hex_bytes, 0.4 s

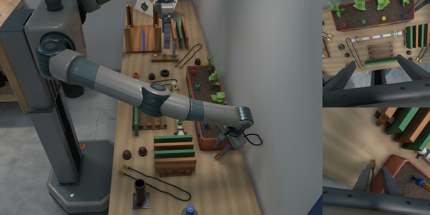R 262 990 791, -15 97 20, -49 -25 84, 34. L 20 618 1117, 0 100 0, 6 0 -100, 128. Base. Camera 1055, 0 68 73, 100 0 0

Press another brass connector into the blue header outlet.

800800800800800800BC47FA8047FE800800800000800800800
